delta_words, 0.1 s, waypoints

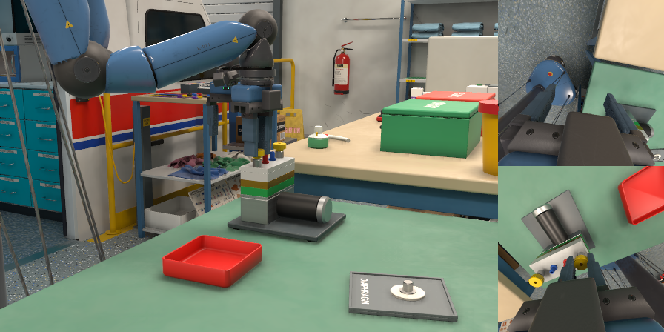R 17 186 1074, 1 100 0, -69 1 -73, 25. L -41 195 1367, 0 100 0, 88 0 -47, 94. Base. Camera 347, 0 20 98, 100 0 0

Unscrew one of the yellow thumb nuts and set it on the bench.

R down 1 ccw 39 close 10 L left 1 tipaway 0
